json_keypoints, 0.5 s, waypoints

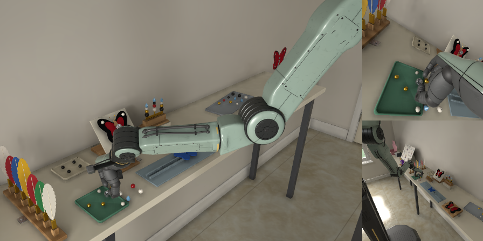R 552 386 20, 0 -1 -100, 97 -26 0, 14, tips 22 33 129, 23 80 131, 8 53 89, -13 48 80. Base. Camera -185 848 694, 62 -65 -45, -71 -70 3
{"arm": {"points": [552.0, 386.4, 140.1, 535.3, 390.2, 20.1, 568.0, 381.5, 20.1], "thumb": [21.8, 33.3, 128.9], "index": [23.0, 79.8, 130.9], "middle": [8.3, 52.6, 89.4], "ring": [-13.4, 48.4, 79.6]}, "base": [0.0, 0.0, 0.000]}

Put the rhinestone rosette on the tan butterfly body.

{"arm": {"points": [554.8, 388.3, 123.3, 538.2, 392.5, 3.3, 571.1, 383.4, 3.3], "thumb": [21.9, 33.3, 128.9], "index": [23.0, 80.1, 130.2], "middle": [8.3, 52.5, 88.9], "ring": [-13.4, 48.4, 79.7]}, "base": [0.0, 0.0, -0.001]}
